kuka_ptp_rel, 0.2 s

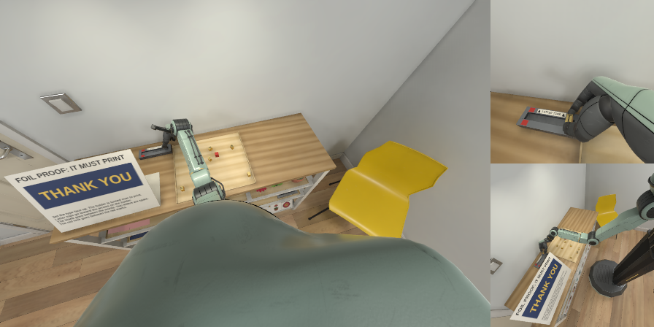R joints -6 33 69 21 -65 28, 789 191 65, -3 61 -80, 97 -17 -16, 7, tips 19 36 148, 21 71 150, 8 54 78, -13 51 69. Torso joints 686. Base. Camera 95 -24 791, 49 -18 -85, -35 -94 0

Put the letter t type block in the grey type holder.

PTP_REL {A1 -0.07, A2 0.40, A3 -1.07, A4 0.07, A5 0.64, A6 -0.19}
GRIP(0.0)
